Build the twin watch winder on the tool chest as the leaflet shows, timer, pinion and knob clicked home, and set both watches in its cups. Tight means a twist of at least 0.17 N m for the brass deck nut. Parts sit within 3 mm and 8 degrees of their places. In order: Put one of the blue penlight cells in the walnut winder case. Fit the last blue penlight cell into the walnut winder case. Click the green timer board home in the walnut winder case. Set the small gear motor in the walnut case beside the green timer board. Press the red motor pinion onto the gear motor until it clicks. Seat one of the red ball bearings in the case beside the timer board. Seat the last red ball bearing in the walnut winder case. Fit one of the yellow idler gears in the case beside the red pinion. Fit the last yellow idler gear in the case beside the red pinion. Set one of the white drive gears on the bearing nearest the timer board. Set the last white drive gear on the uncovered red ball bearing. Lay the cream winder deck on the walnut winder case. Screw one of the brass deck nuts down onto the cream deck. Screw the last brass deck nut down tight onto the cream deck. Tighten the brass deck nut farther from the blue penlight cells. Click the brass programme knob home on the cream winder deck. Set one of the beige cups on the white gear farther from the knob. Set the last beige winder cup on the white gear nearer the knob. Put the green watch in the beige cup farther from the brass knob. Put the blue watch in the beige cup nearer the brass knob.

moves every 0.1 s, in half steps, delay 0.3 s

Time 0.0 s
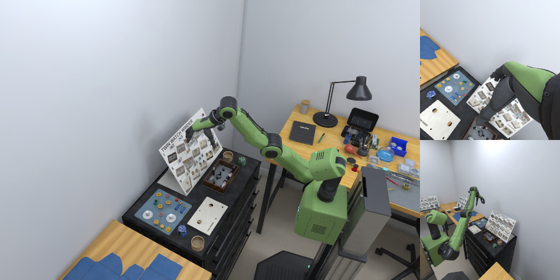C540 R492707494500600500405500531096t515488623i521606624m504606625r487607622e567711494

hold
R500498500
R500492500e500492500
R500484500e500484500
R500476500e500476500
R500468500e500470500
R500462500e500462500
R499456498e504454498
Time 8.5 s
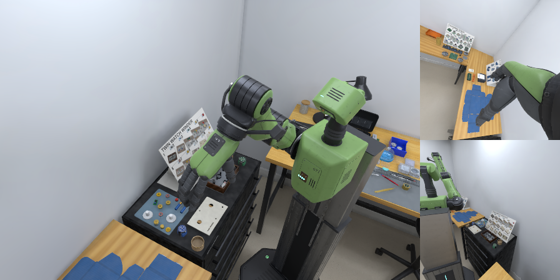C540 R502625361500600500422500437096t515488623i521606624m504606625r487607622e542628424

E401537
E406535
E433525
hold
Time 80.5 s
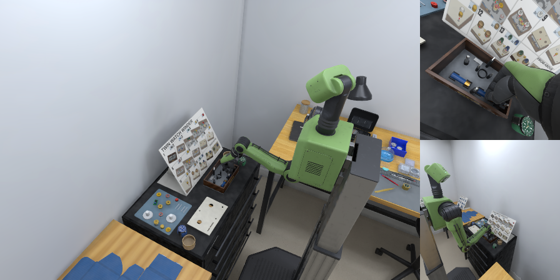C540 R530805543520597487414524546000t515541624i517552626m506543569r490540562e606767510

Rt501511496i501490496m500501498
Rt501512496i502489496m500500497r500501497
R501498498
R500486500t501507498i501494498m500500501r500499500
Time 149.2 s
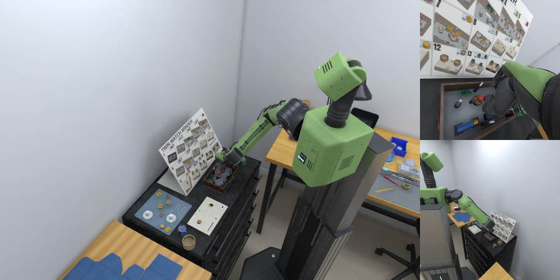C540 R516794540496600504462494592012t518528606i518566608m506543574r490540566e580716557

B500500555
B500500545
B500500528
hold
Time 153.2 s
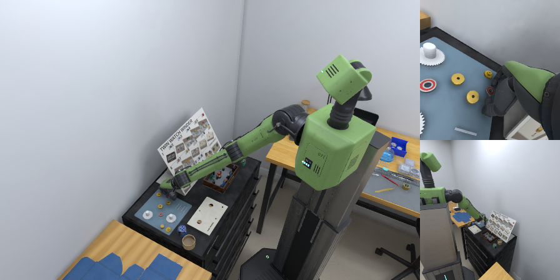C540 R449812505500600499420501560018t517524606i517570607m506543574r490540566e534734510

R500502498
Ri501495500
Rt501502500i501495500
hold
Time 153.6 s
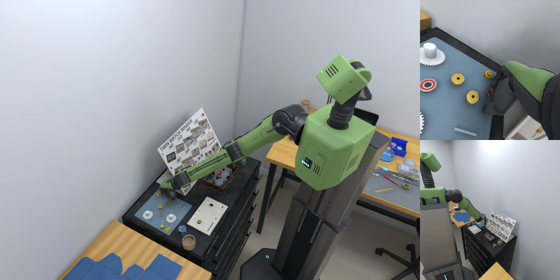C540 R448812505500600499420501559013t517527606i517568607m506543574r490540566e534734510

Rt500502500i500496501
R502502500t500499500i500499500
Rt500502499i500497499m500500497r500501498
Rt500503498i500496498r500500497
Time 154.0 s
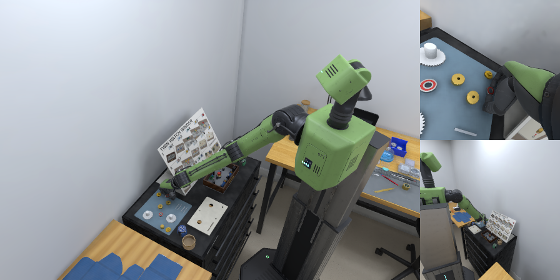C540 R448812505500600499420501559009t518529607i518564608m506543574r490540566e534734510

Rt501505498i501495498m500500497
Rm500500497r500500497
Ri501495499m500500497r500500497
Rt500504499m500500497
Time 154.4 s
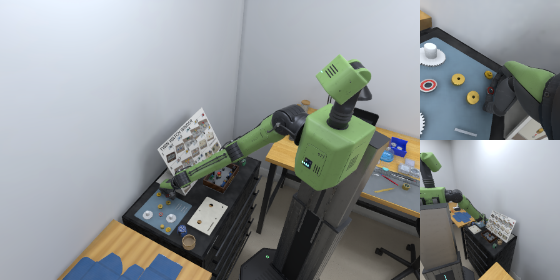C540 R448812505500600499419501559008t517530606i518563607m506543572r490540564e534734510

Rm500500497r500501497
Ri501494498m500500497
hold
Rm500500497r500501497
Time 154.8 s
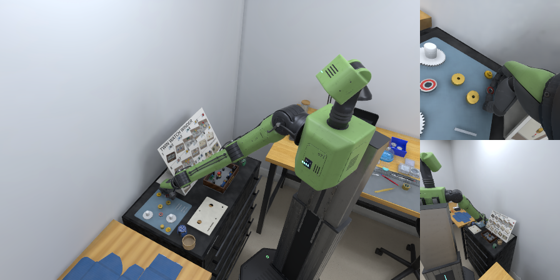C540 R448812505500600499420501559008t518531606i518563607m506543568r490540561e534734510

hold
hold
Rm500501499r500501499
hold
hold
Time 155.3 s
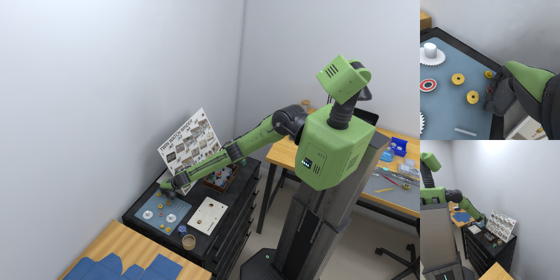C540 R448812505500600499420501559007t518531606i518563607m506544564r490542557e534734510

R502484500500508500500
R502466500500516500500
R500446500502522502500i500495498
R500436498502526502500t500502499i500497499r500500501
R500430498504528502500t500501499m500500502r500499502
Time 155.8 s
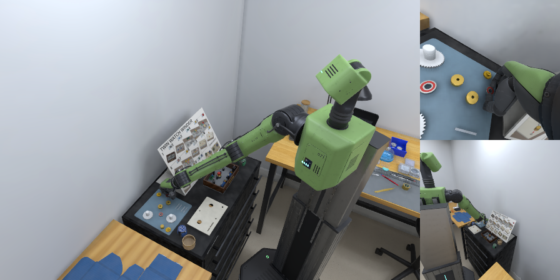C540 R449810505500600499422501562008t518531606i518563607m506544563r490543556e534734511

R506432496504526502500t500502499i501496499m500500503r500499503
R531446490501510508500i501496498m500500502r500499502
R559460486499490514500t500503499i501495498
R585476494501482510500t500504498m500500499r500501499
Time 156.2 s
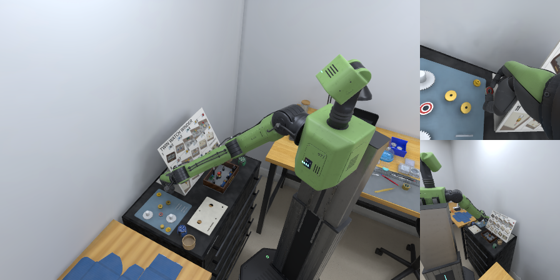C540 R449795504498600502437497577008t518531606i518563608m506544565r490542558e533731515

R596484503504482500500m500500498r500501498
R598490505506484494500
R596492503507486492500m500501498r500500498
R596490501505486492500
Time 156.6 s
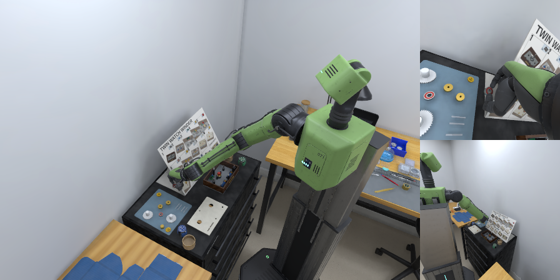C540 R462789503491600502432492573008t517530607i518562608m506544565r490542558e541729526

R596490499505486490500
R588498499503488488500
R572510499499492488500
R542528497497498490500
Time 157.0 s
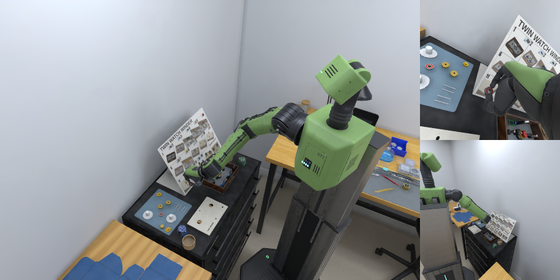C540 R485785505496600506423492564008t517531607i518562608m506545563r490543556e553721542

R514538497497502492500t500503498
R502530498496504496500t500502499i501497499m500499501r500500501
R500512498498502498500t500501499m500499503r500499502
Ri500497499r500499503
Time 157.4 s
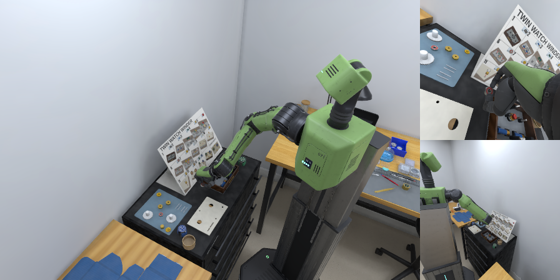C540 R495789505501600505421498562008t517531607i518562608m506545563r490543556e557720544

Rm500499503r500499503
B500500499
B500500489
B500500473
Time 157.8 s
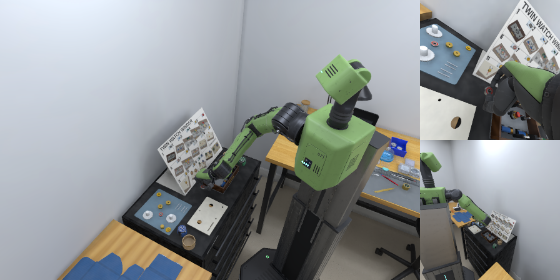C540 R495791504503600504422499563008t518530607i518562608m506544566r490542558e559722542

R502500502 B500500460
B500500459
B500500472
hold
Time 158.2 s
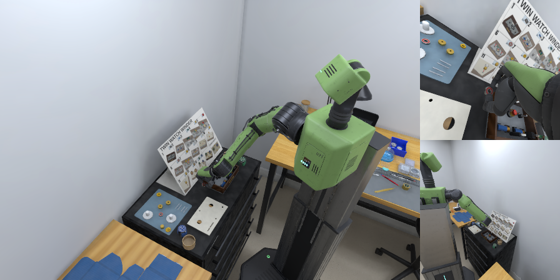C540 R497791510503600504425499566007t518530607i518562608m506544567r490541559e562722544

hold
hold
hold
hold
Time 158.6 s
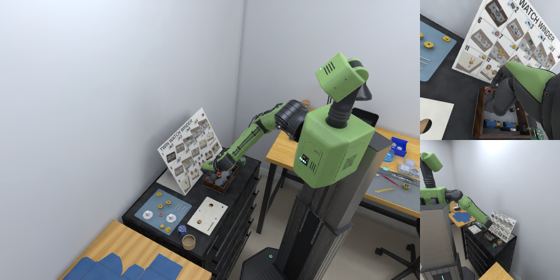C540 R502791518503600504430499571007t518530607i518562608m506544567r490541559e569722549

R500500500
hold
hold
hold
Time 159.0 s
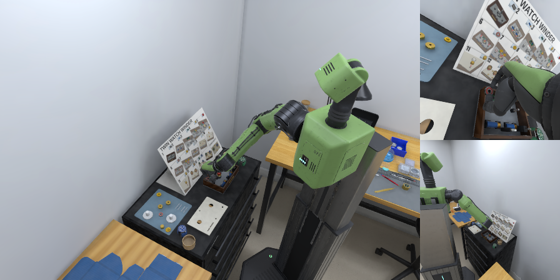C540 R501791518503600504430499571007t518530607i518562608m506544567r490541559e569722548

hold
R511508514498504502500
R523516529498510502500
R534524543496514504500
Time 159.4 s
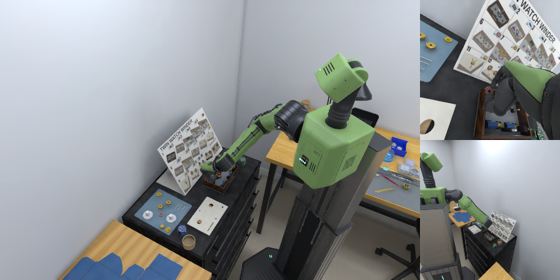C540 R501791518503600504430499571007t518530607i518562608m506544567r490541559e569722548

R538530549494516504500
R530534539494514502500
R517530523496510500500
R508518510
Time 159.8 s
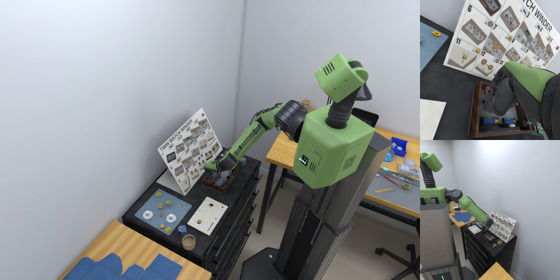C540 R506795524501600502436500576007t518530607i518562608m506544567r490541559e571719551

hold
hold
hold
R500506498500500498500
